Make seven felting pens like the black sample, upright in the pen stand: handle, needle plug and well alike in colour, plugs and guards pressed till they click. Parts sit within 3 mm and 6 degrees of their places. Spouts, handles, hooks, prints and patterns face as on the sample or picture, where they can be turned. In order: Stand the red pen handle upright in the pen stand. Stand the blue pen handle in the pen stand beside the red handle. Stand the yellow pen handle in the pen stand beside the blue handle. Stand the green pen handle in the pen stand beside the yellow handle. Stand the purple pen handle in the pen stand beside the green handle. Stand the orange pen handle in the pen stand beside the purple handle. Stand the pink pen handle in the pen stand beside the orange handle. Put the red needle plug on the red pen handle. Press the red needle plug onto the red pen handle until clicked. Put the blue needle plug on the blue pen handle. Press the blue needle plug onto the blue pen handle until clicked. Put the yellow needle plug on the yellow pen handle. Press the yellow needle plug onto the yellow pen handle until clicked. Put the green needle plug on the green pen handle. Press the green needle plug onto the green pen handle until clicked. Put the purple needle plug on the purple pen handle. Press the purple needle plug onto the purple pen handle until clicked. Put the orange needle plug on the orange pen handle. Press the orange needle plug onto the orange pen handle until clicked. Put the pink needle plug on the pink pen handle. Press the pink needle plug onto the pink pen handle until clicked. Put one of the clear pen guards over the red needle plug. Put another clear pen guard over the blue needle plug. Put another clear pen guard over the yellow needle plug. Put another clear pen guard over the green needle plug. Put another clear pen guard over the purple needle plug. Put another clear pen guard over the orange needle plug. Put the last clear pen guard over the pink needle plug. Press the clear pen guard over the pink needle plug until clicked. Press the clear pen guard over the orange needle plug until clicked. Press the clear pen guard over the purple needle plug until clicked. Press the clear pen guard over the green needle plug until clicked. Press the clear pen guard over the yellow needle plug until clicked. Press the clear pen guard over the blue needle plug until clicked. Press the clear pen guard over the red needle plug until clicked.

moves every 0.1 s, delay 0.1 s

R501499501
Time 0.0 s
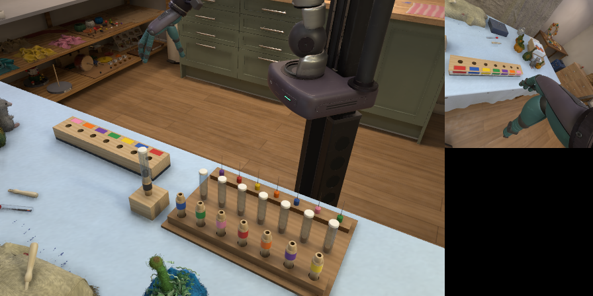C536 R455606515500600500406500466096t515488623i521606624m504606625r487607622l472604602e555509529

B501498504
B503493515
R500500501 B506485529
B510478544
B513473555
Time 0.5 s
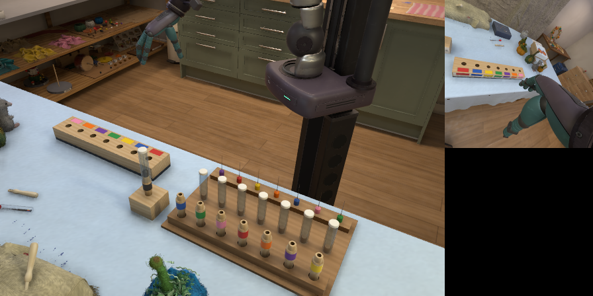C536 R453606510500600500409500459096t515488623i521606624m504606625r487607622l472604602e552509531

B515469564
B516466570
B517464574
B517465573
B516467569
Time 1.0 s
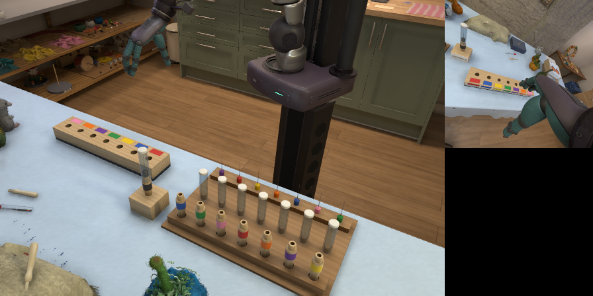C536 R447606491500600500423500437096t515488623i521606624m504606625r487607622l472604602e537509537

B514470562
B512475553
B509480541
B506487528
B503494513
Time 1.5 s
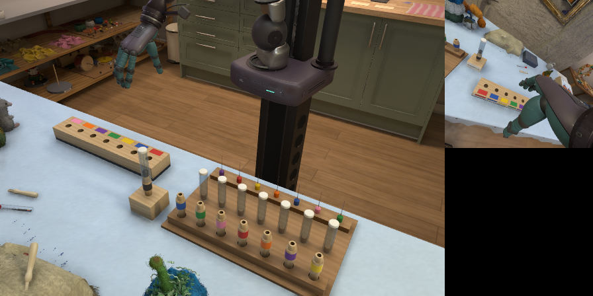C536 R446606477500600500435500424096t515488623i521606624m504606625r487607622l472604602e527509538

hold
hold
hold
hold
hold
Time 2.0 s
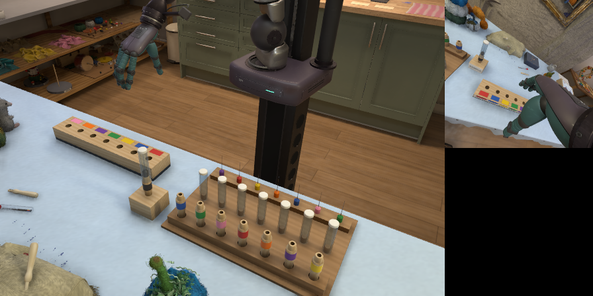C536 R447606476500600500436500423096t515488623i521606624m504606625r487607622l472604602e527509538

hold
Ri501500500r500495501
Rm501500500r500472499l501485506
Ri502500500m502500500r501440477l505454502
Rr502442452l507437477
Rr505467448l506453454
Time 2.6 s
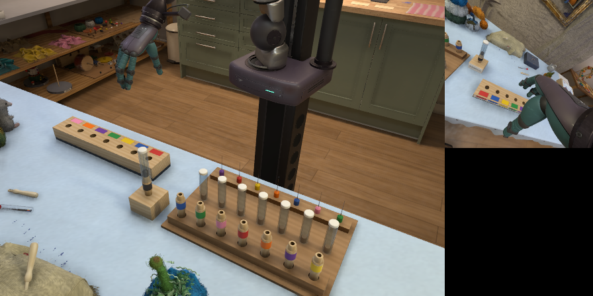C536 R447606476500600500436500423096t515488623i522605624m505606625r485573619l473585609e527509538

Rr502492471l504482458
hold
Rr500500498l501500496
Rr500500496l501500497
hold
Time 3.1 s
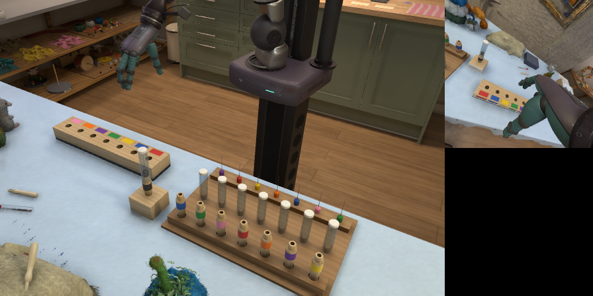C536 R447606476500600500436500423096t515488623i523606624m506606625r490540569l479538562e527509538

R501501501r500500498l500500499
R501502501l500501500e496500504
R501502501501500499500e494501506
R500502501e493501508
Re493501509
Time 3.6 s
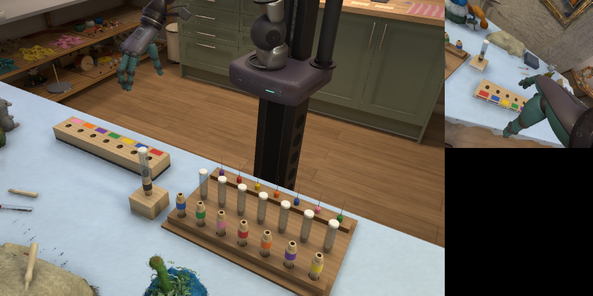C536 R447607476501600501436501423096t515488623i523606624m506606625r490540566l479539560e525509540

R500500501e493501510
R500498501499500500500e494501511
R500497501e496501510
R500497500499500501500e497501508
Re498500506
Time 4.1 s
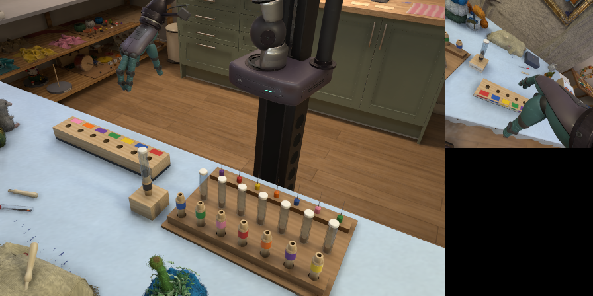C536 R447607476501600501436501423096t515488623i523606624m506606625r490540566l479539560e523509544

hold
R500499501
hold
hold
hold
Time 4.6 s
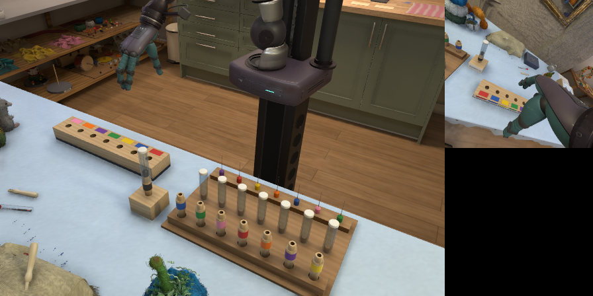C536 R446606476500600500436500423096t515488623i523606624m506606625r490540566l479539560e523509545

hold
hold
R501499502
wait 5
Re495501508
Re491503514
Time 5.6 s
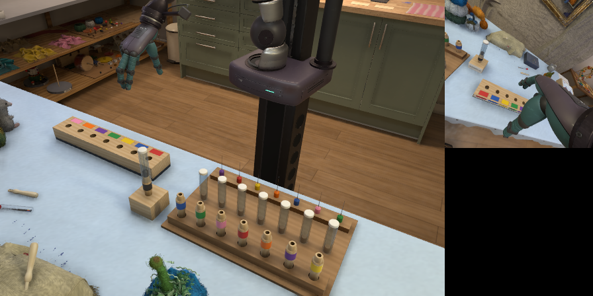C536 R447606476500600500436500423096t515488623i523606624m506606625r490540566l479539560e523509545

Re487504519
Re486505521
Re485506522
Re484507523
Re483508524
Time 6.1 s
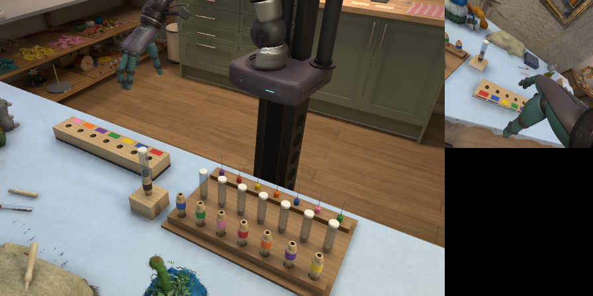C536 R447606477500600500436500423096t515488623i523606624m506606625r490540566l479539560e517511553

Re481510525
Re480512526
Re478514527
Re476516528
Re474519529
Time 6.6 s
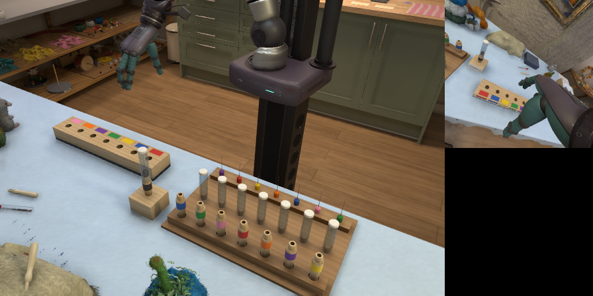C536 R447606476500600500436500423096t515488623i523606624m506606625r490540566l479539560e509516564

Re471523530
Re469527531
Re466531531
Re463537531
Re461542530
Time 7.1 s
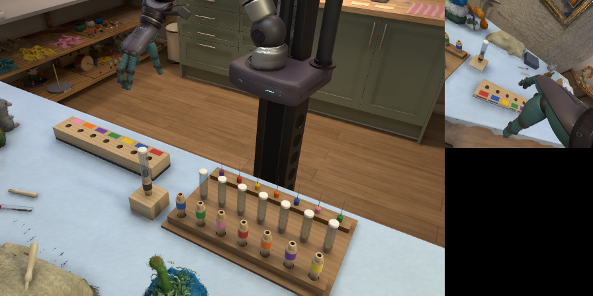C536 R447606477500600500436500423096t515488623i523606624m506606625r490540566l479539560e496527577

Re459549528
Re457554524
Re456560520
Re457564514
Re458568508
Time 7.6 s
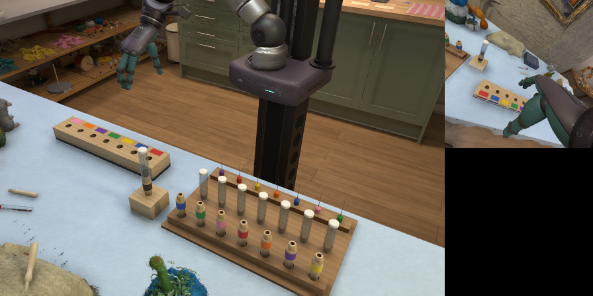C536 R447606477500600500436500423096t515488623i523606624m506606625r490540566l479539560e478550587

Re462567502
Re473550498
hold
hold
hold
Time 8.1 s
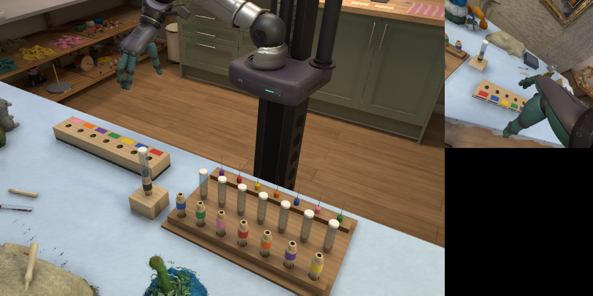C536 R446606477500600500436500423096t515488623i523606624m506606625r490540566l479539560e468568587

hold
hold
Re494512498
Re487528495
Re482541491
Re481546487
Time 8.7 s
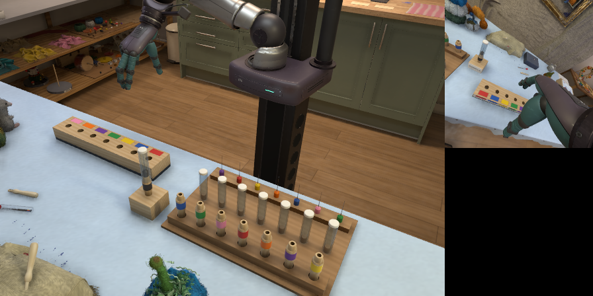C536 R446606477500600500436500423096t515488623i523606624m506606625r490540566l479539560e465575586

Re482548485
Re483548481
Re487540483
hold
hold
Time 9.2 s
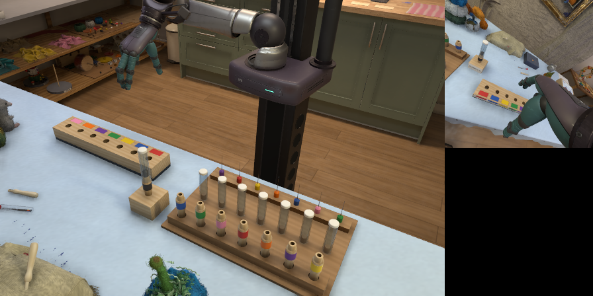C536 R446606477500600500436500423096t515488623i523606624m506606625r490540566l479539560e459590581

hold
hold
R505498495t500503501i500496501m500496500
R510497488t500512501i500485501m500488500e494497487
R518498475500499500500m500488500
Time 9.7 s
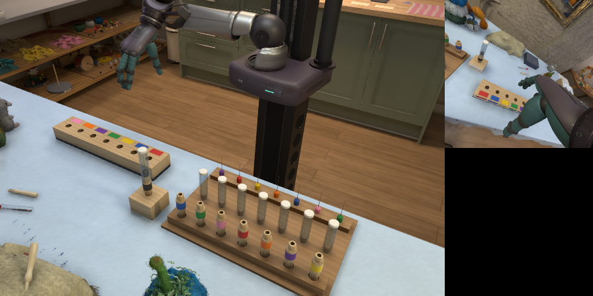C536 R447606475500600500436500423094t515492624i523599626m506601625r490540566l479539560e458592578

R525501464t500513500i501489500m500488500
R532505454500498500500t500511500i501489500m500488500e485487457
R536507448500498500500t500511500i500495500m500488500e485487448
R539509444500497500500t500507500i500496500m501495500e486489443
R539511443500497500500t500504500i500498500m501496500e490487439
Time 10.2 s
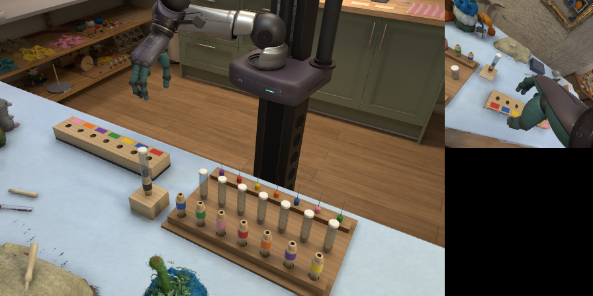C536 R458607459500600500437501422060t515509624i524584626m506584625r490540566l479539560e453588565

R540511443500497500500t500507500i500495500m500496500r500500499l500500499e493488438
R539512444499497500500t500501500i500498500m500498500r500501500e497491437
R539512444499497500500t500509499i500495499m500495499r500501499e500495436
R539512443499496501500t500498500i500501500m500501500r500500501e504494436
R539512443499496501500l500500501e508496435
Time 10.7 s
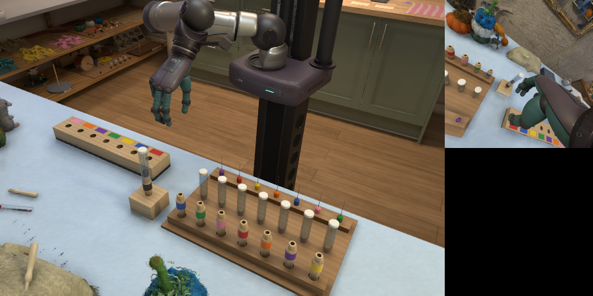C536 R475613433500600501441501419047t515517624i524579625m506579625r490540566l479539559e451583534

R539512444499496500500e512498436
R539512444499497500500e515501437
R539512444500497500500r500500499e519500438
R539512444499497500500e523501439
R539513444499497500500e526503441
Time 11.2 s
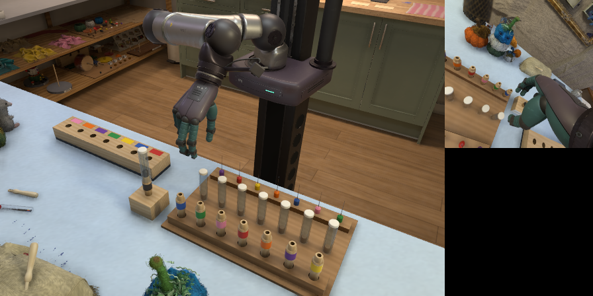C536 R491618409500600501445501416054t515512624i524582626m506581625r490540566l479539560e457582508

R538513444499497500500e530504442
R538514445e533506444
R537516447499498500500e535506448
R535518450499498500500e536508452
R528520460e530510463
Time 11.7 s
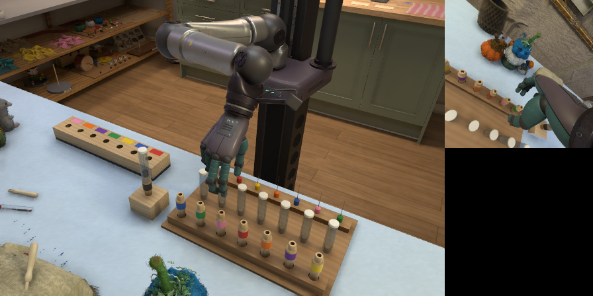C536 R507625386500600501448501414054t515512624i524582626m506581625r490540566l479539560e471585485

R520520471e523511473
R511519484
R505516493
R501512499
R500508501
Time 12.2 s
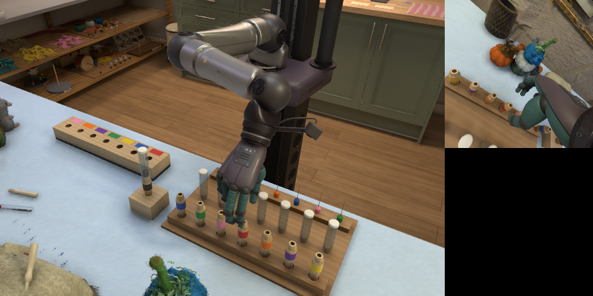C536 R512632378500600500449500414054t515512624i524582626m506581625r490540566l479539560e477588479

hold
hold
hold
hold
hold
R500499502
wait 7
R499505502t500505500i500495500m500495500
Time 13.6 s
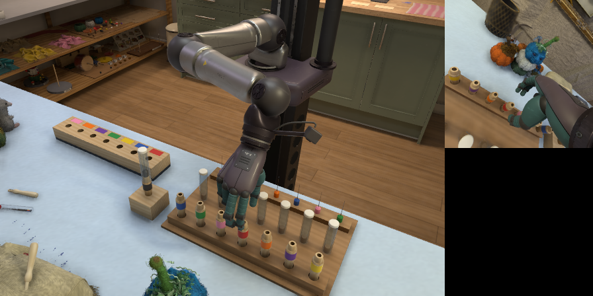C536 R512634378500600500449500414054t515512624i524582626m506581625r490540566l479539560e476589479

R499513502
R499522502t500505500i500495500m500495500e499512500
R499527501t500504500i500494500m500495500e499516500
R499527501t500504500i500494500m500495500e498517499
R499525501t500504500i500494500m500495500e500515499
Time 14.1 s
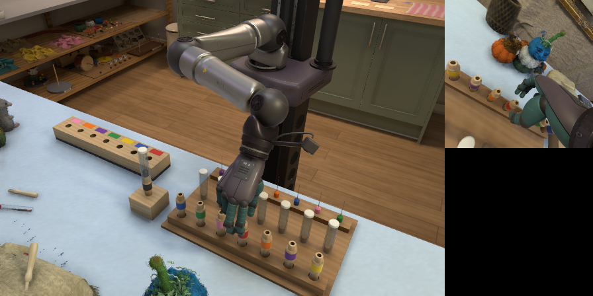C536 R512641378500600500449500414041t515518624i524574626m506574625r490540566l479539560e476592479

R499519502t500504500i500494500m500495500
R500514502t500504500i500494500m500495500
Rt500504500i500494500m500495500
Rt500505500i500494500m500495500
R500500501t500505500i500494500m500495500
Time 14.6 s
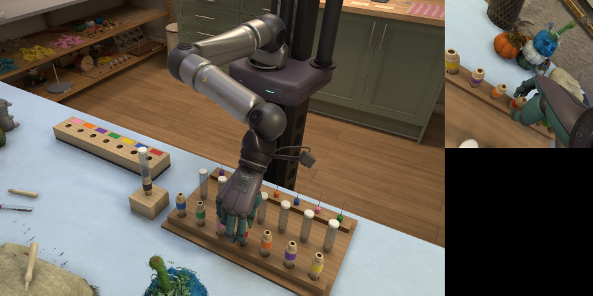C536 R512648378500600500449500414025t515525625i524564626m506566625r490540566l479539560e476596479

Rt500505500i500494500m500495500
Rt500505500i500494500m500495500
R500498502t500502500m500495500
R500495502t500503499i499497499m500498499
R500491502t500510497i499495498m500496498r500500498l500500498
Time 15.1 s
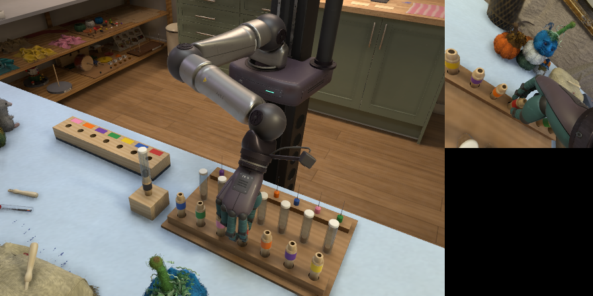C536 R512648378500600500449500414017t515527625i524558626m506560626r490540566l479539560e476596479

R500482501t501518495i498493497m500494497r500500497
R499474502t502519494i498492496m499493496r500500497l501500497e501488499
R498464503i498491496m499491496r500500497e499485502
R496458506i499491497r500500497l501501498e498483503
R489450514r500500497l501500498e491478512
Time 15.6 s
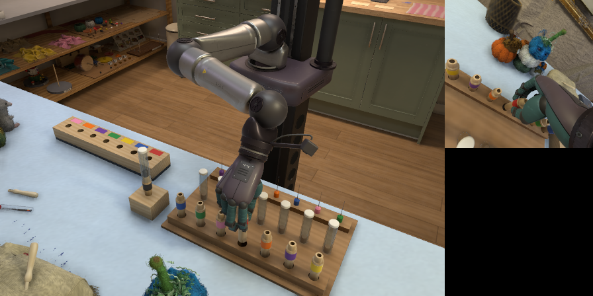C536 R511639379500600500449500414014t515530624i524558625m506560625r490540562l479540557e476592479

R481447524r500500497l500500498e484475521
R470453536e476479531
R462463545t501517495r500501497l500500498e469486542
R456478552e465492552
R454488555l500501498e465499557
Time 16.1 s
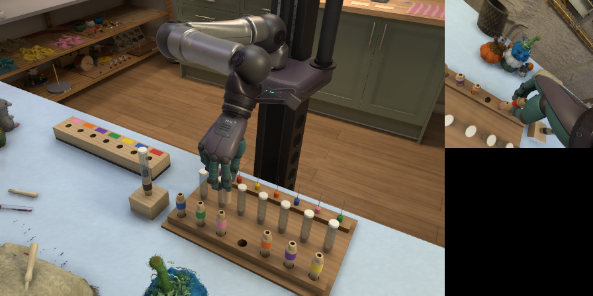C536 R501621390500600500449500414013t515531624i525557625m506561625r491540558l479540554e468584489

R453498556e467505561
R453503556r499501499l500501498e471509562
R453507556500500501500e475511564
R453508556e479513566
R453510556t502517495r500502499l500501499e483515568
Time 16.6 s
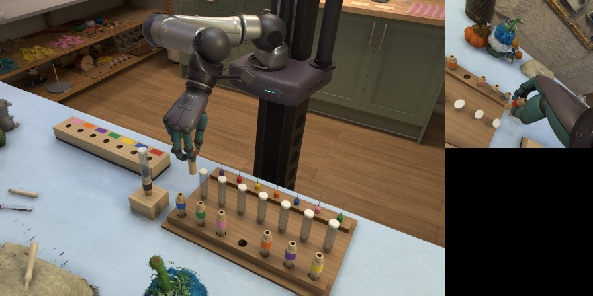C536 R479621415499600499449499414013t515530624i525557625m506561625r490541556l478541551e453586519

R454511555e488518566
R454511555e493516566
R454512555500500500500e497519568
R455514554e501520566
R458516551e505519561
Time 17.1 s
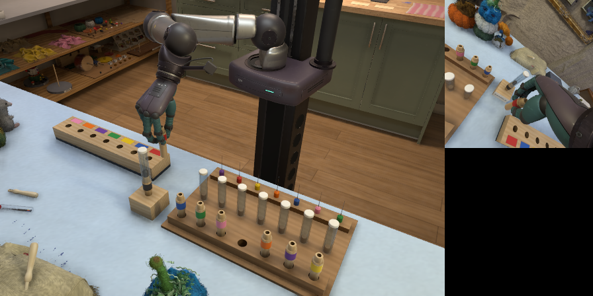C536 R460626437499600499449499414013t515530624i525557625m506561625r490543556l478542550e450593547

R465519542e507520550
R475519531
R485518518
R494517508
R499513503
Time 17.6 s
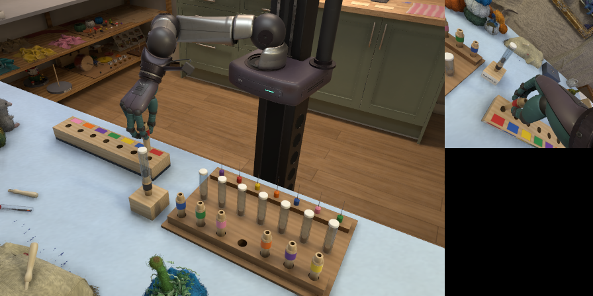C536 R449634449499600499449499414013t515530624i525557625m506561625r490543556l478542550e452600562

R501508501
R501504501
hold
hold
R501500500
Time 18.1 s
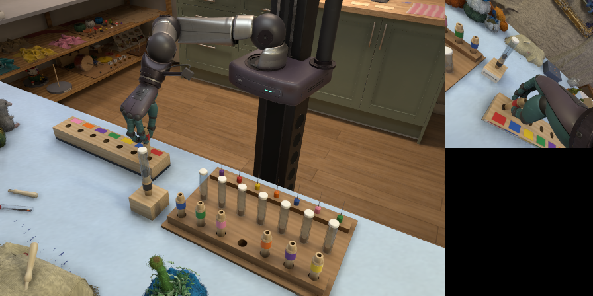C536 R449636449499600499449499414013t515530624i525557625m506561625r490543556l478542550e452601562

hold
hold
hold
hold
R502499500
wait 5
Ri497491497m500490496
hold
hold
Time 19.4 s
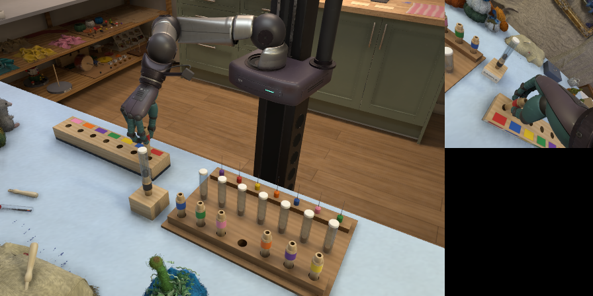C536 R449636449499600499449499414013t515530624i524557625m506561625r490543556l478542550e452601562

R501502499
R502505498501500501500
R502507498
R502507499
R501506500e500506499
